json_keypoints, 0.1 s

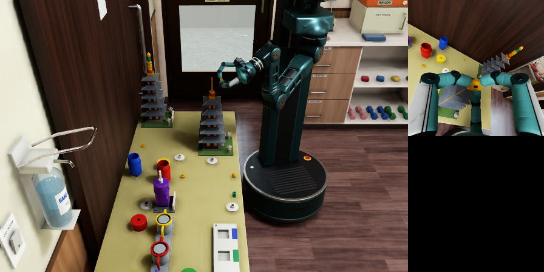R 296 -525 1085, -34 -82 -46, -94 34 10, 18, tips 0 -18 135, 14 8 136, -15 8 136. Base. Camera 1679 -915 1808, -80 19 -57, 23 97 -1
{"arm": {"points": [336.8, -425.9, 1140.1, 313.4, -530.9, 1083.6, 278.2, -518.2, 1087.2], "thumb": [0.0, -17.7, 135.3], "index": [14.4, 8.3, 135.6], "middle": [-14.7, 8.5, 135.8]}, "base": [0.0, 0.0, 0.000]}

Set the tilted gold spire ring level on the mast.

{"arm": {"points": [343.5, -442.7, 1174.9, 314.6, -535.9, 1104.1, 293.8, -527.4, 1105.0], "thumb": [0.0, -15.4, 134.0], "index": [9.4, 4.3, 132.6], "middle": [-9.5, 5.4, 132.6]}}
